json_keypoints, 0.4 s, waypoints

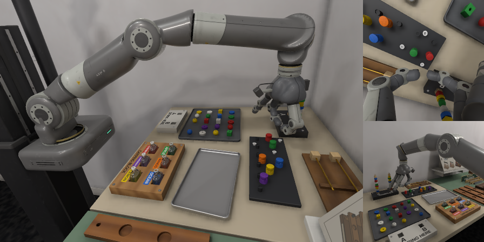R 795 85 63, -1 3 -100, -28 96 3, 14, tips 0 -20 158, 30 125 157, 0 17 160, -30 121 160. Base. Camera 606 -521 391, -20 88 -43, 98 17 -11
{"arm": {"points": [796.7, 81.0, 183.0, 799.9, 68.7, 62.5, 790.6, 100.9, 63.6], "thumb": [0.0, -19.9, 157.9], "index": [30.3, 124.7, 156.9], "middle": [0.0, 17.0, 159.8], "ring": [-30.3, 121.4, 159.9]}, "base": [0.0, 0.0, 0.000]}

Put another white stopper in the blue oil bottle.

{"arm": {"points": [797.7, 80.7, 174.8, 801.4, 68.0, 54.3, 791.9, 101.0, 55.4], "thumb": [0.0, -20.0, 157.8], "index": [30.3, 125.1, 157.2], "middle": [0.0, 17.1, 159.7], "ring": [-30.3, 125.7, 155.8]}, "base": [0.2, 0.0, -0.001]}
